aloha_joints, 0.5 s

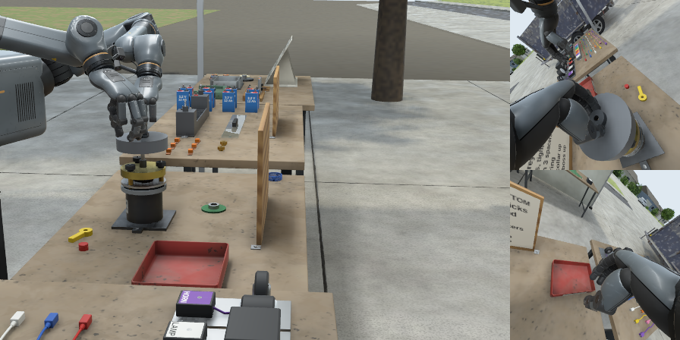R joints 126 68 -119 100 88 -57 70, 672 -224 293, 1 0 -100, 97 -25 1, 33, tips 17 22 123, 26 71 125, 6 72 125, -13 41 67. L joints 105 65 -87 113 107 -46 6, 551 3 242, 1 -1 -100, -46 89 -1, 27, tips 16 -24 123, 25 -68 125, 6 -68 125, -13 -42 57. Torso joints 542. Base. Camera 1490 -1343 591, -40 87 -27, 91 42 1
[1.824, 1.127, -1.515, 1.967, 1.875, -0.795, 0.100, 0.28, 0.016, -0.024, 0.123, 0.025, -0.068, 0.125, 0.006, -0.068, 0.125, -0.013, -0.042, 0.057, 2.206, 1.194, -2.081, 1.751, 1.544, -1.003, 1.230, 0.34, 0.017, 0.022, 0.123, 0.026, 0.071, 0.125, 0.006, 0.072, 0.125, -0.013, 0.041, 0.067, 0.542, 0.000, 0.000, 0.000]

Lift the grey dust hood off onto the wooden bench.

[1.788, 1.357, -1.470, 2.045, 2.001, -0.868, -0.085, 0.13, 0.019, -0.046, 0.117, 0.025, -0.056, 0.120, 0.006, -0.058, 0.121, -0.013, -0.042, 0.057, 2.205, 1.195, -2.082, 1.751, 1.544, -1.002, 1.229, 0.34, 0.017, 0.022, 0.124, 0.025, 0.071, 0.125, 0.006, 0.071, 0.125, -0.013, 0.041, 0.066, 0.542, 0.000, 0.000, 0.000]
